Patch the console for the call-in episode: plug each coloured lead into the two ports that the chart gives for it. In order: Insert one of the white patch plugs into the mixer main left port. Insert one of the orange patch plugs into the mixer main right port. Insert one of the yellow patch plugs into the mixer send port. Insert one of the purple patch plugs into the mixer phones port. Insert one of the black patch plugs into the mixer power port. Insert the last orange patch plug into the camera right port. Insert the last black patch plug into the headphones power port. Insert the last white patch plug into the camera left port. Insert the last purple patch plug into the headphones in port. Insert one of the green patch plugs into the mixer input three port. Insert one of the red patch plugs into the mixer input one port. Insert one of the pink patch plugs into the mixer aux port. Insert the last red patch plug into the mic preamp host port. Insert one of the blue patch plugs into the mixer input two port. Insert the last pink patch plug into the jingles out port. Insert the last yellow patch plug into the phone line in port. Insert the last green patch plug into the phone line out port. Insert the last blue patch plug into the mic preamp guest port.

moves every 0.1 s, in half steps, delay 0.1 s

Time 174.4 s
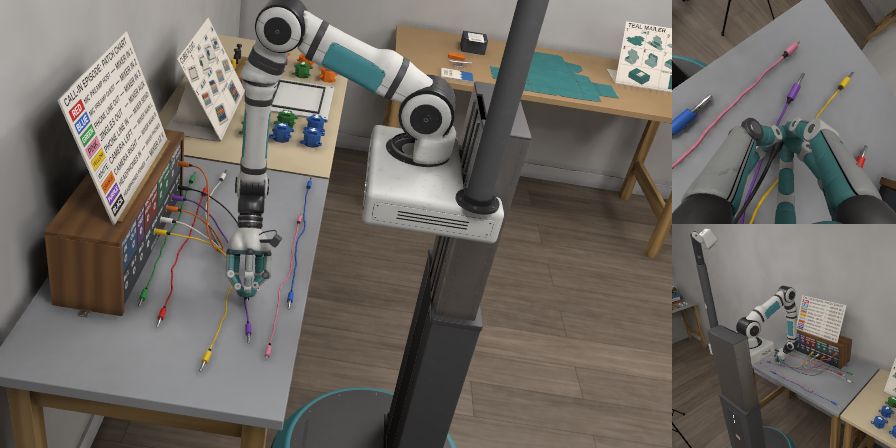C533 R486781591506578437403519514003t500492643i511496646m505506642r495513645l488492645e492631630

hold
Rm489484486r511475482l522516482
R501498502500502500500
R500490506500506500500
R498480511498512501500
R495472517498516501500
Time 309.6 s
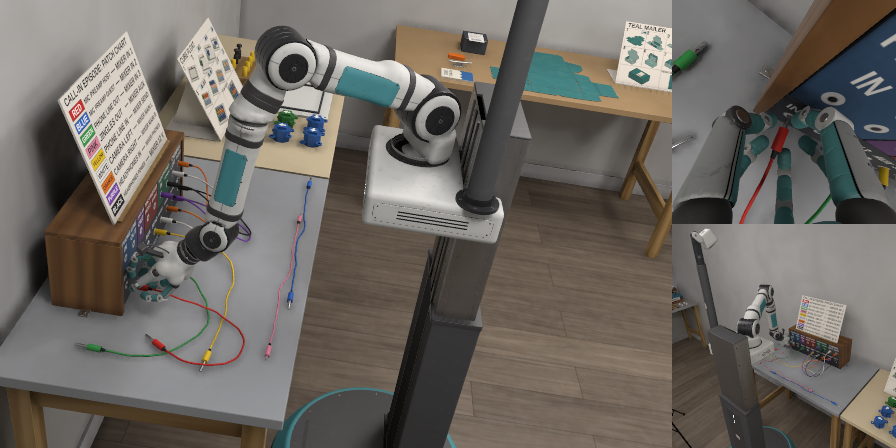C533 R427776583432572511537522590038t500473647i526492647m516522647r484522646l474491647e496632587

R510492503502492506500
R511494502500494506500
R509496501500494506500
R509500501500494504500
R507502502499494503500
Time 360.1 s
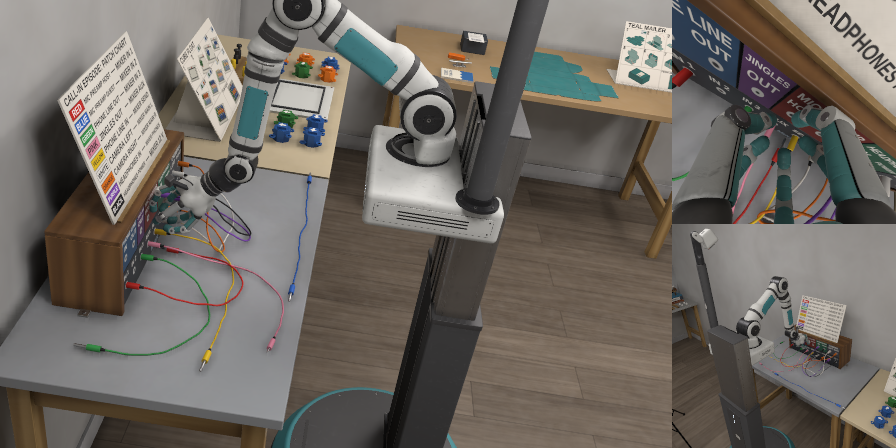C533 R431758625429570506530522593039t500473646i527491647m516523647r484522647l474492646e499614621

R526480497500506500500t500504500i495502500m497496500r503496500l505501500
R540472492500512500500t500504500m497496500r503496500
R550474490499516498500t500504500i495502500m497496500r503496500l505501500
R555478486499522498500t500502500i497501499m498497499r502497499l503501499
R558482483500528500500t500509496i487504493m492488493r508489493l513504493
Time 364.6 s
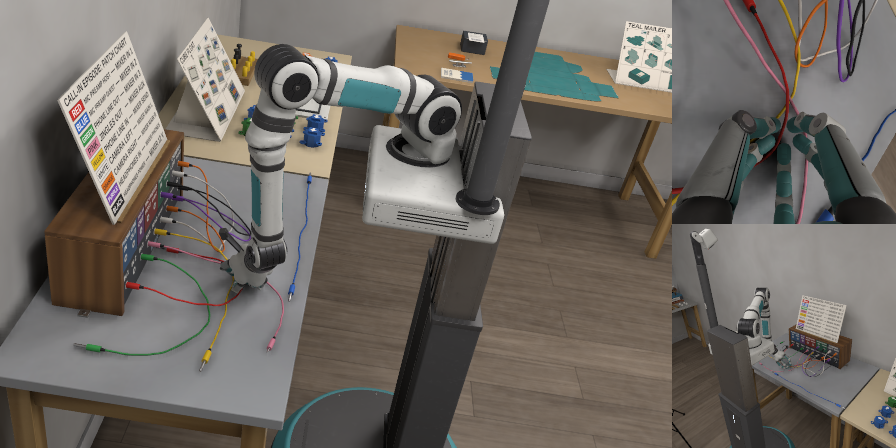C533 R481788617476576561597520513022t500480646i518494647m511516647r489515647l482494646e497639579

R504504499t500504500m497496500l504501500
R502502499t500504500i495502500m497495500r502496500l504502500
R502502499t500504500i495502500m497495500r502496500l504502500
Rt500504500r502496500
Rt500504500l503502500
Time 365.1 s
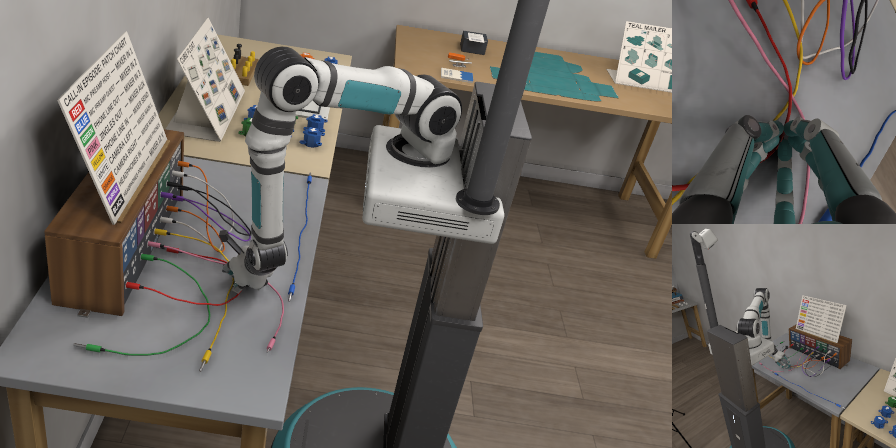C533 R481789616476576561597520513011t500486646i512496647m508510647r494511647l488494646e497640578

Rt500503499i494502497m496495497r502495497l504503498
Rt500509495i485505491m490487491r508487492l513506492
R503498501t500515491i477507485m485480484r513480485l521509486
R503492501l520508486
R503488501t500501501i501500501m500501500r499500501l498501501
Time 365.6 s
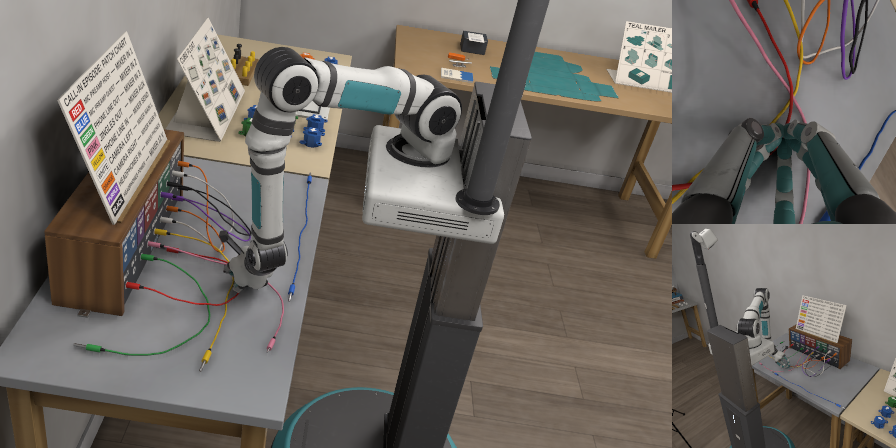C533 R481789616476576561597520513003t500490645i508497646m505507646r495508646l491496646e497639578

R501482502t500503498i494503496m495494496r503494496l505503497
R501476502t500509495i486505491m491488491r508488491l513506492
R503470503t500502499i497501498m498498498r502497498l502502498
R503466503t500501501i501500500m500501500r500499500l501502500
R503478501m500501500
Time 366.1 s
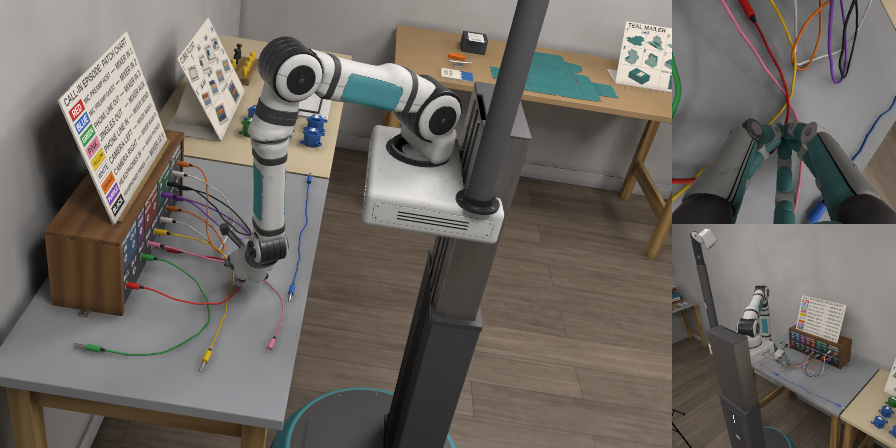C533 R481782616476576561597520513007t500488647i510497647m507509647r494510647l489495647e499633579

R501490502m499499500l503503500
Rt500502499m499498499r501496498
Rl504503498
R503500501r501495498l504503498
R506492500r501494498l505503498
R510478498500496500500r501493497l505503497
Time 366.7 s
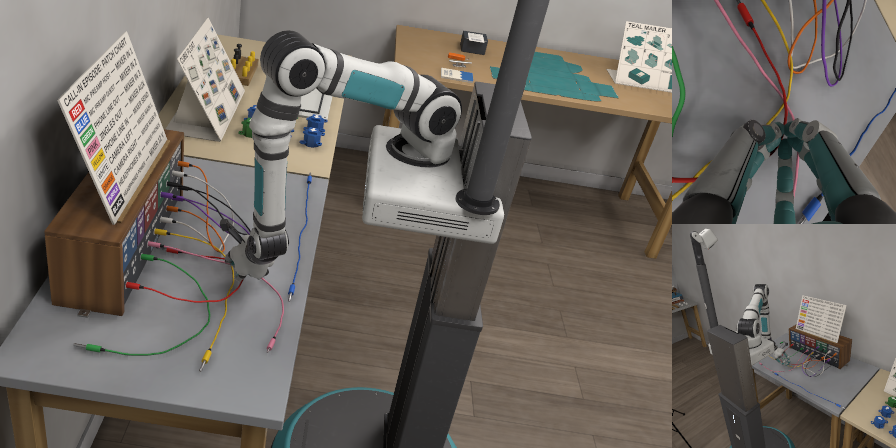C533 R481781616476576561597520513008t500488647i511497647m507510648r494511648l489496648e499632579

R513462495500494500500
R514448493500492500500r501493496
R510436492500488500500r501492496l505504497
R504430492501486502500
R496426495503486501500r501492496l506504496
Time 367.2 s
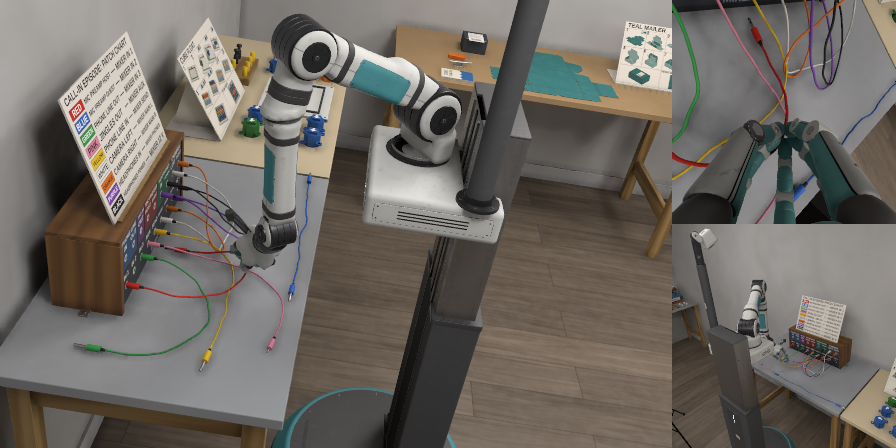C533 R484769614471576559596520520008t500488647i511497647m508510648r494510648l489496647e507618580

R488426496503486501500r501491496
R483426495503484501500
R480428497503484501500r501490495l506505496
R477430496503484501500
R476430494501484502500l507505496
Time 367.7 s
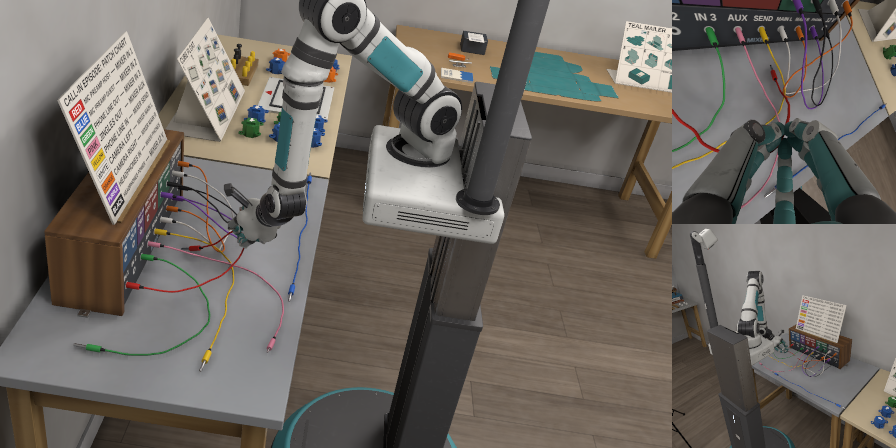C533 R479749612462574556592521534007t500488647i511497647m508510648r494510647l489496647e518601586

R474432486501480502500r501490495
R471436479503476501500
R470442471503472501500r501489495l507506496
R468450461503470501500
R469458456501468504500
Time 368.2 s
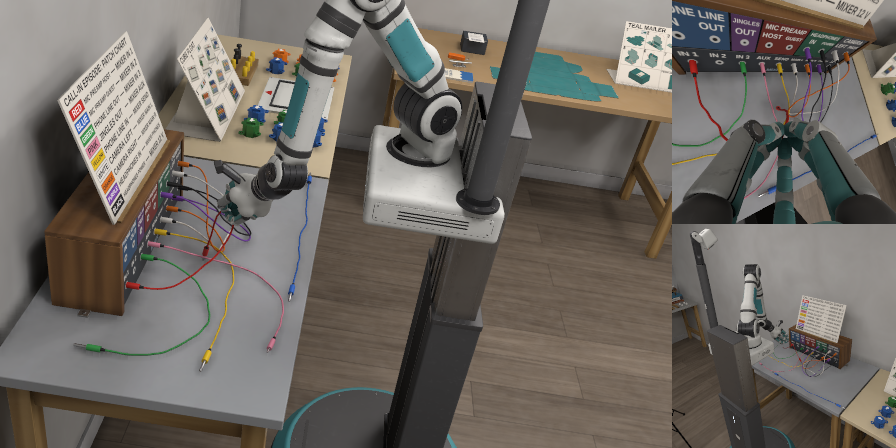C533 R471733606451573547582521553007t500488647i511497647m508510648r494510647l490496647e530589592

R467466452501466504500l508506495
R469474450501466502500r501488494
R472480447501466502500
R473484446501466502500l508507495
R475486445499466503500r501488494
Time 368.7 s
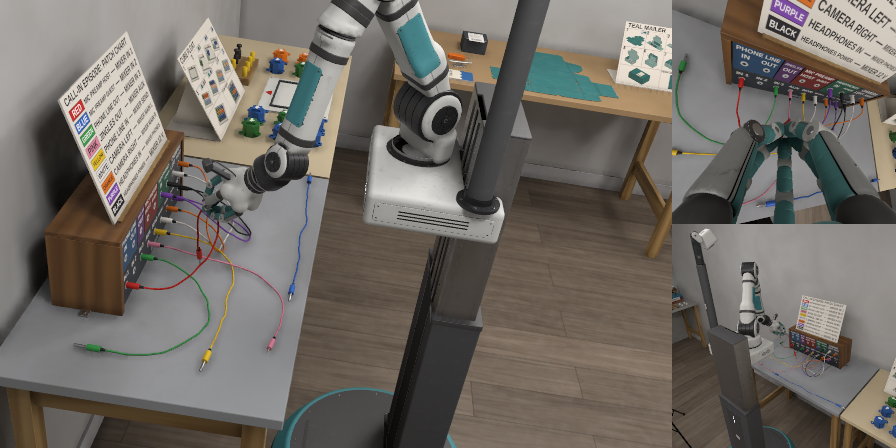C533 R462726593438572533564521574007t500488647i511497647m508510648r494509647l490496647e534587593

R479490444499466503500
R483494442498466501500
R484500440500468500500r501487493l508507494
R485502437500468500500
R487504441498468501500l509507494
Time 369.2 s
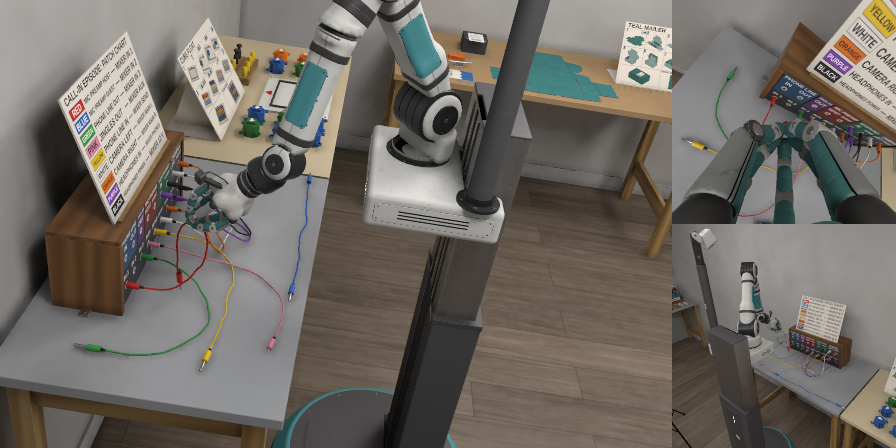C533 R456724576431571512538522590007t500488647i511497647m508510648r494509647l490496647e535587592

R489504448498470501500
R491502459498476501500l509508494
R494500468500482500500r501487493
R497500482500488500500
hold
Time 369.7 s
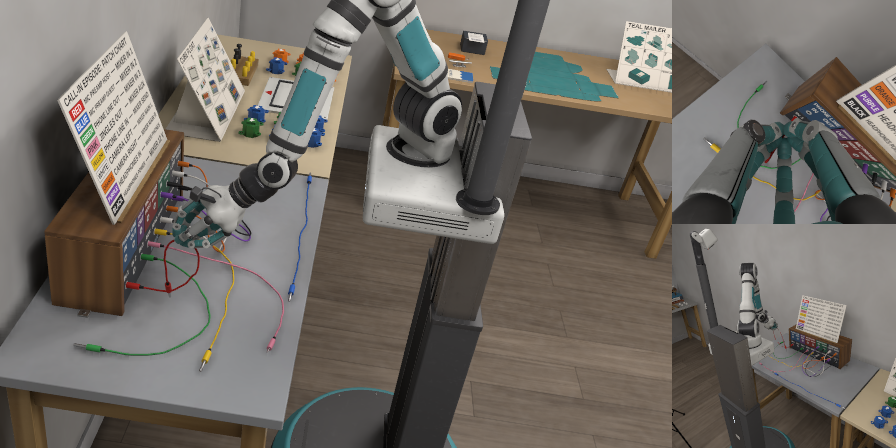C533 R453726562430571496516522596007t500488647i511497647m508510648r494509647l490496647e533589590

R503498501r500486493
hold
hold
R500496487498496501500l509509494
R495494476498492501500
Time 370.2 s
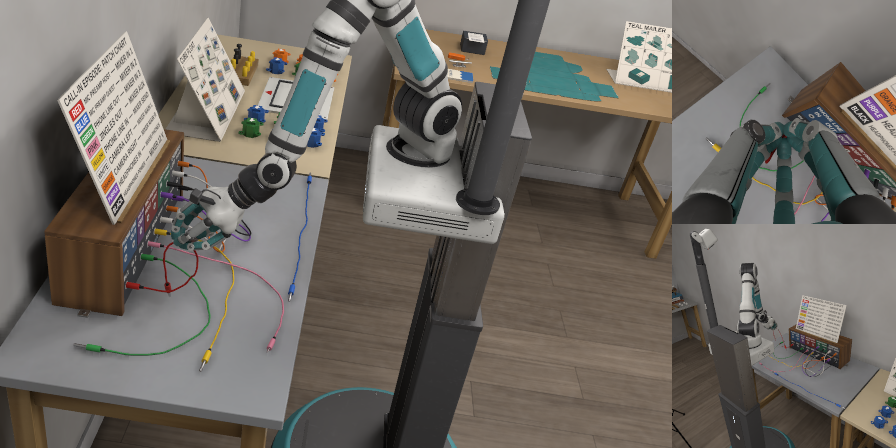C533 R452726561430571494513522597007t500488647i511497647m508510648r494509647l490496647e532589589

R494494466500488500500
R494492462500486500500
R493492458500486500500
R493492458500486500500r500485493
R494492460500488500500
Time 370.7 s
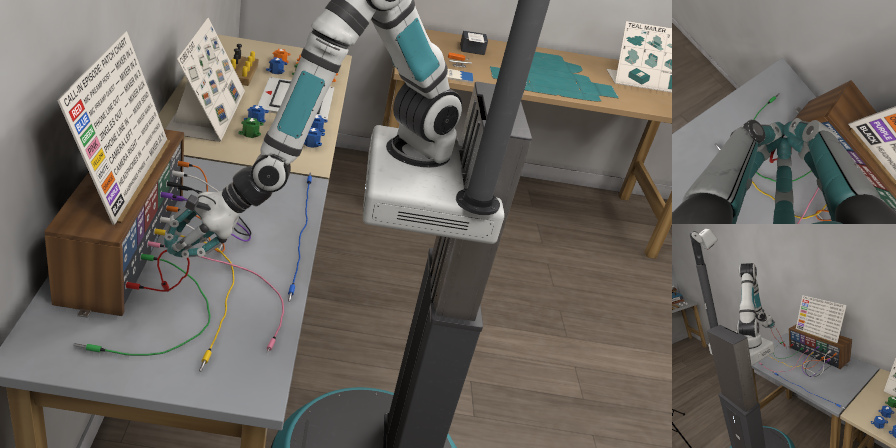C533 R450725550431571486502522598007t500488647i511497647m508510648r494509647l490496647e532590587

R494490462498488501500l510509494
R495492470498488501500
R496494478500492500500
R500496489500496500500
Rl510509493
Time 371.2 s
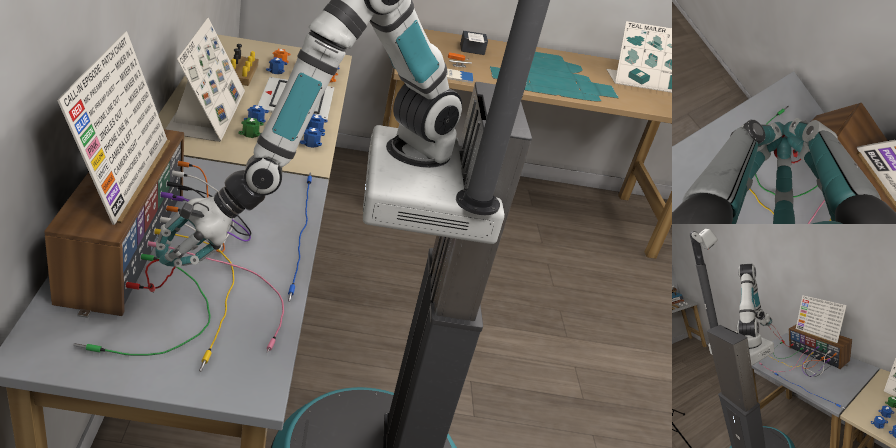C533 R448723542432571480494522597007t500488647i511497647m508510648r494509647l490497647e532591586

Rr501485492
hold
Rl510510493
Rr501484492
R503498501
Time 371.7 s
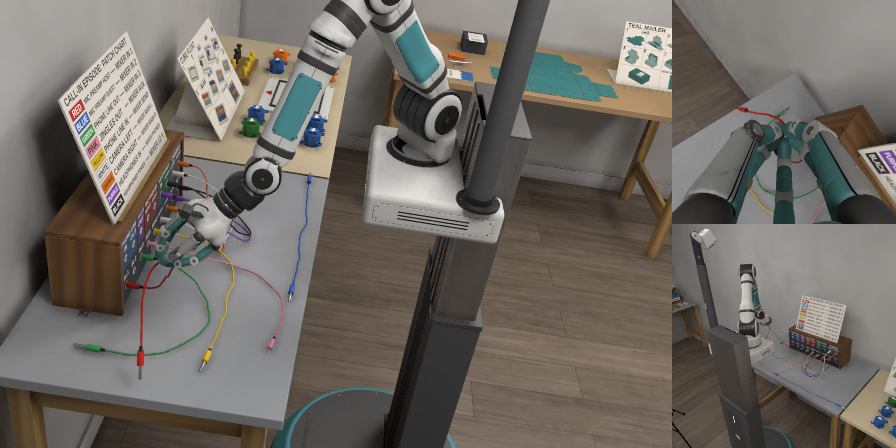C533 R448723541432571479493522597007t500488647i511497647m508510648r494509647l490497647e532591586

hold
hold
Rr501484491
Rl510510492
hold
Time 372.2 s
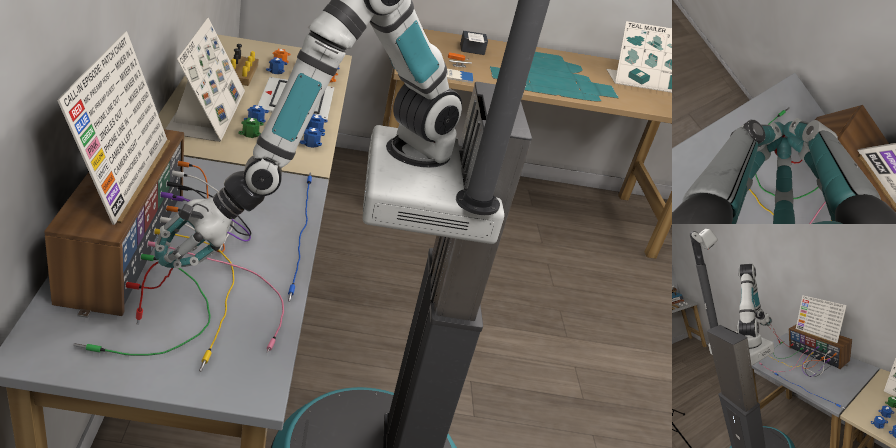C533 R448723541432571479493522597007t500488647i511497647m508510648r494509647l490497647e532591586

hold
Rr500484491
hold
hold
hold
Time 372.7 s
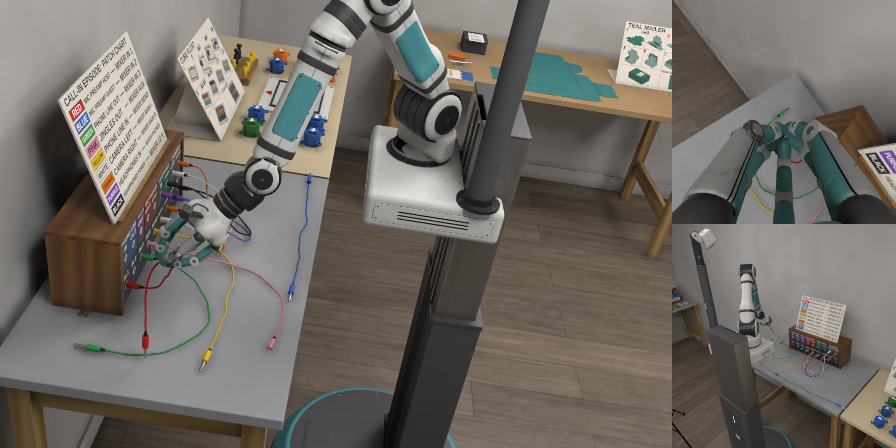C533 R448723541432571479493522597006t500488647i511497647m508510648r494508646l490497647e532591586

hold
hold
hold
hold
hold
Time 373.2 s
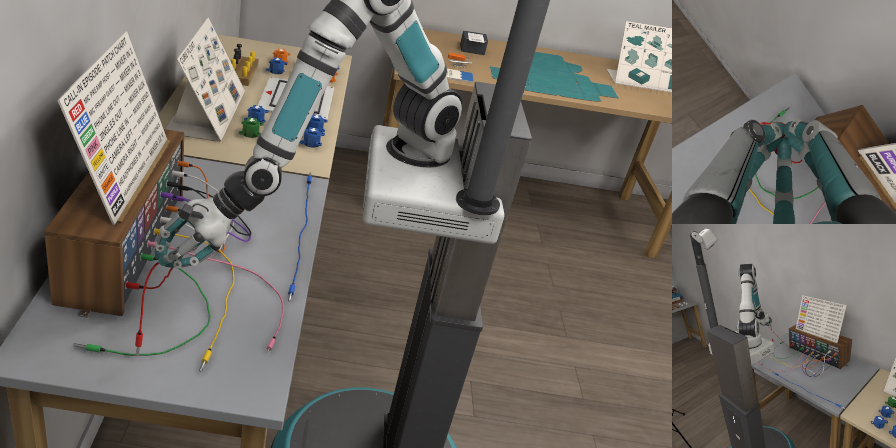C533 R448723541432571479493522597006t500488647i511497647m508510648r494508646l490497647e532591586

hold
hold
hold
hold
hold
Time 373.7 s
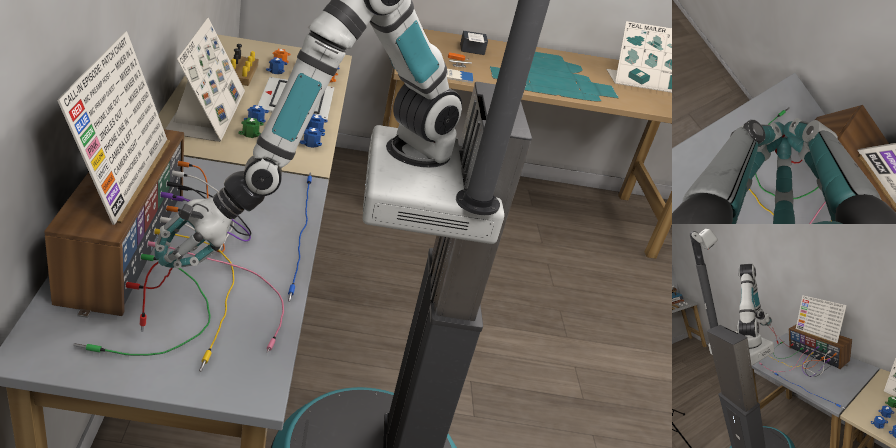C533 R448723541432571479493522597006t500488647i511497647m508510648r494508646l490497647e532591586

hold
hold
Rl510511493
Rr500483492
hold
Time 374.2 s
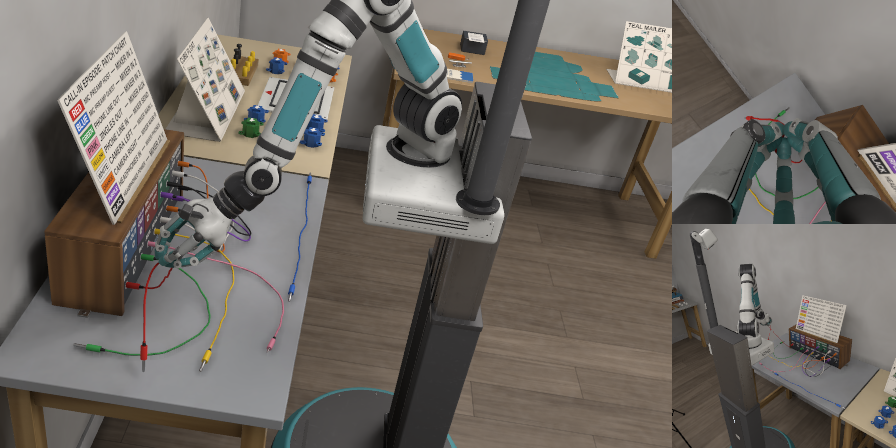C533 R448723541432571479493522597006t500488647i511497647m508510648r494508646l490497647e532591586

hold
hold
hold
Rl510511492
hold
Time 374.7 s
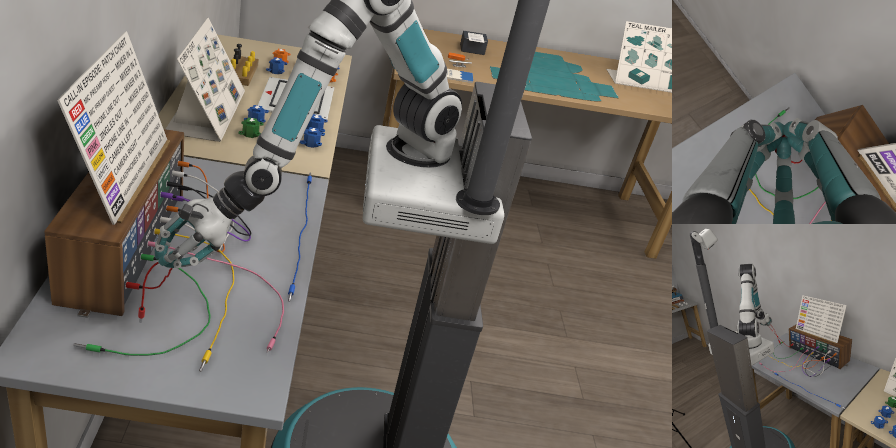C533 R448723541432571479493522597007t500488647i511497647m508510648r494508647l490497647e532591586

Rr500483491
hold
hold
hold
R501498504
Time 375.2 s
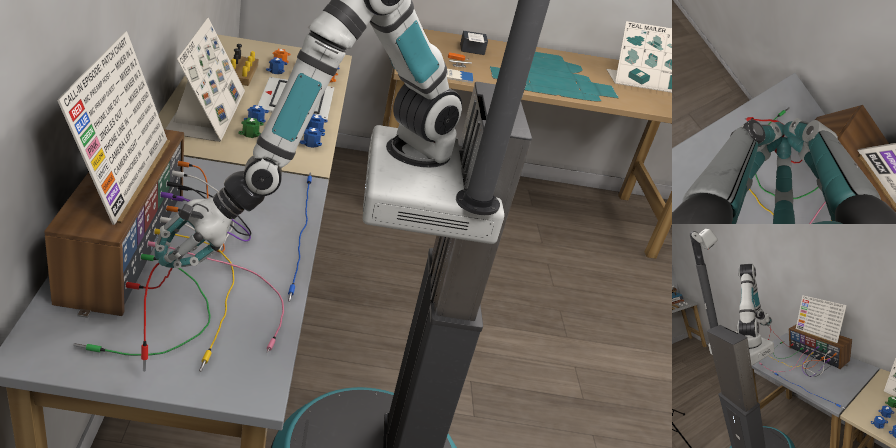C533 R448723541432571479493522597006t500488647i511497647m508510648r494508647l490497647e532591586

R501498515
R503500525
R503504531
R502508535
R502510535500498500500
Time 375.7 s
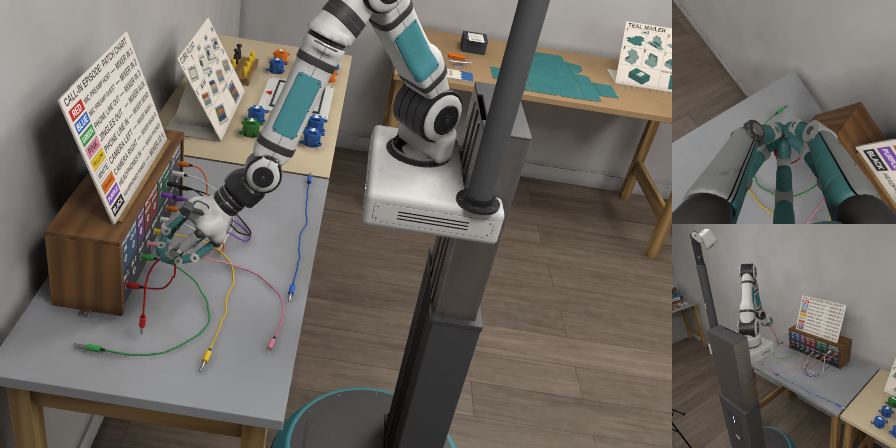C533 R448724546432571479493522597006t500488647i511497647m508510648r494508647l490497647e531591588

R504512533l510511491
R505518530r500484490
R506520528500498500500
R507522525
R507524525500498500500
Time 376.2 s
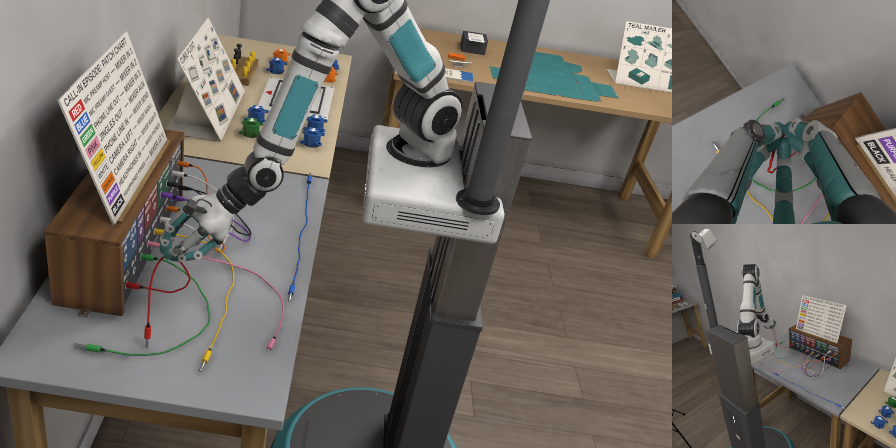C533 R448729553433571478492522597006t500488647i511497647m508510648r494508646l491497646e528592590

R508524521500496500500r499484492l510511493
R506518517
R505508509
hold
Rl510511493
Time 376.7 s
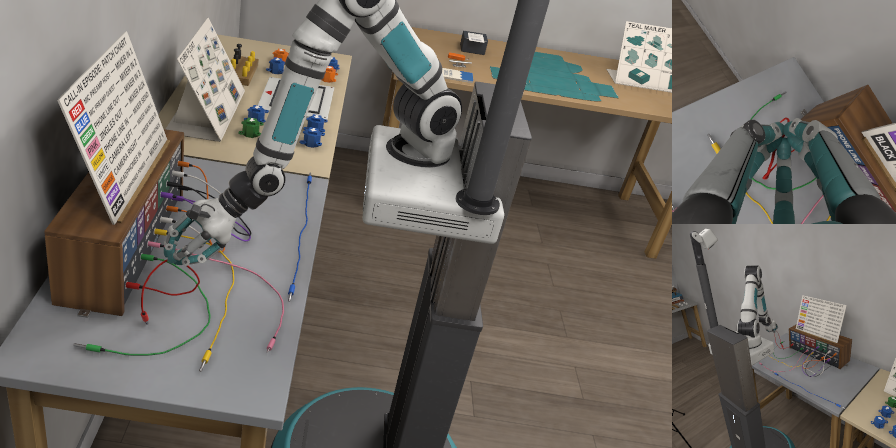C533 R450734557434571477490522597006t500488647i511497647m508510648r494508646l490497646e524594590

hold
Rr500483492
R506502500
R516510496501498502500r500483492
R528520490
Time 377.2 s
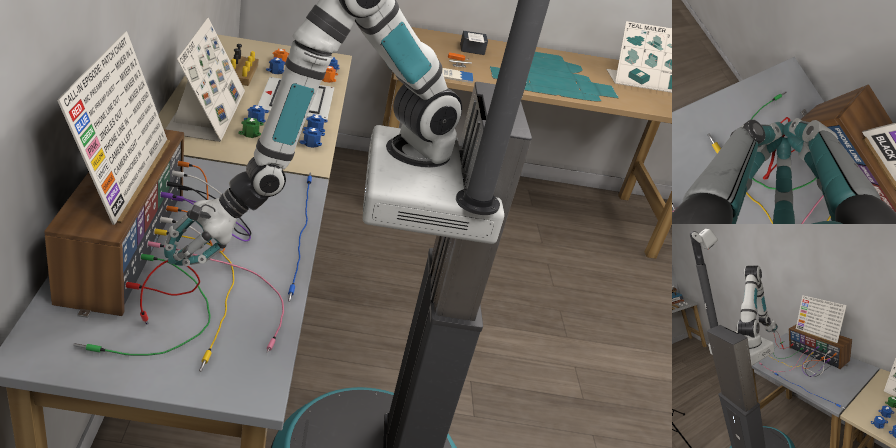C533 R450734557434571477490522597006t500488647i511497647m508510648r494508646l490497646e524595590

R539528484500496500500
R547538483r500484492
R554546480498494501500
R560552478498494501500
R561558481500494500500l510512493
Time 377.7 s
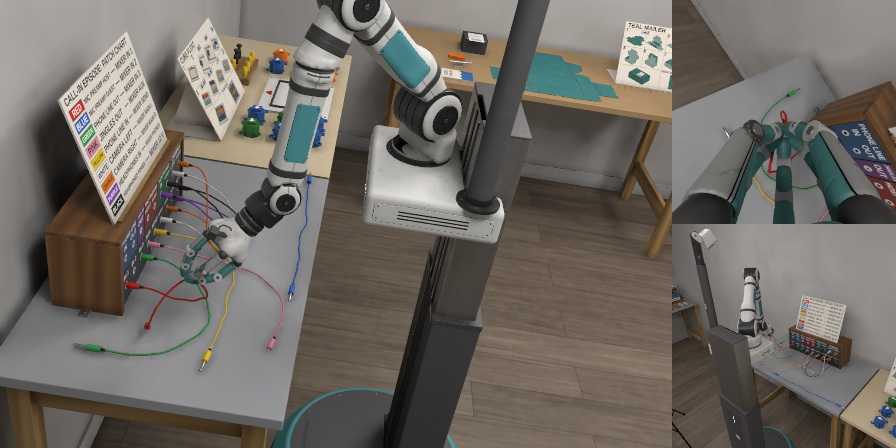C533 R462745552434570474485522596006t500488647i511497647m508510648r494508647l490497647e521602579

R561560486501494497500
R558562489499494498500
R557566492499494498500
R553570493
R547570495502496499500
